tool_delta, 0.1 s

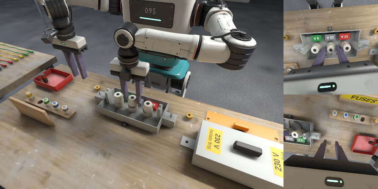R -276 394 556, 0 100 0, -91 0 41, 36. L -48 445 454, 0 100 0, 94 0 -33, 44. Base. Camera 521, -1 68 73, 100 2 0

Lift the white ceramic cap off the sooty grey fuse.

R500500500500500500500 L500500500500500554499 B500500500
